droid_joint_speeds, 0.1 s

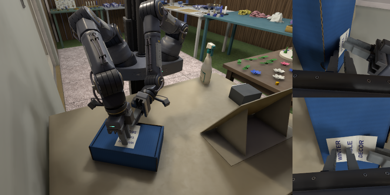R joints 11 62 14 53 -28 64 -56, 654 -233 716, 6 13 -99, -88 47 0, 22. L joints -51 81 -31 86 -12 -41 -61, 594 -198 720, 70 -62 -37, 33 -17 93, 12. Torso joints 371. Base. Camera 1108 -272 1186, -81 21 -55, 26 96 -2

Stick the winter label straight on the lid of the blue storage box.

[0.00, -0.01, 0.00, -0.01, 0.00, 0.02, 0.00, 0.80, -0.18, -0.32, -0.05, 0.77, 0.06, -0.40, -0.10, 0.89, -0.001, 0.000, 0.000, 0.00]
